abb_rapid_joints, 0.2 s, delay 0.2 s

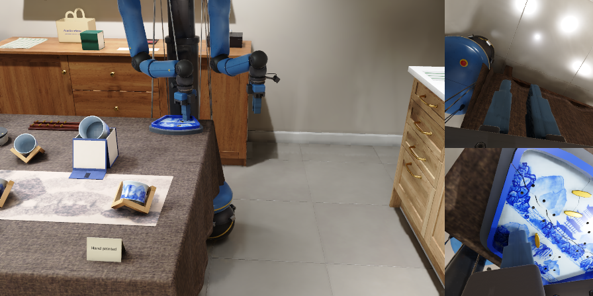R joints -49 7 95 0 -102 -6, 345 87 815, 0 0 -100, 82 -57 0, 0. L joints 36 -6 117 0 -111 -114, 331 399 858, 0 0 -100, 98 21 0, 22. Torso joints 700. Base. Camera 2149 398 1515, -90 -7 -42, -8 100 0
T_ROB_R: MoveAbsJ [-48.8,7.3,94.7,-0.1,-101.8,-6.3], vmax, fine, tool0;
T_ROB_R: g_MoveTo 0.0;
T_ROB_L: MoveAbsJ [36.3,-5.5,117.0,0.1,-111.5,-114.0], vmax, fine, tool0;
T_ROB_L: g_MoveTo 22.2;
Set_torso [699.7];
Set_base [0.0,0.0,0.0];

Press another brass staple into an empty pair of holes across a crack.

T_ROB_R: MoveAbsJ [-48.6,7.5,91.3,0.0,-98.9,-6.6], vmax, fine, tool0;
T_ROB_L: MoveAbsJ [36.1,-5.1,116.4,0.1,-111.5,-113.8], vmax, fine, tool0;
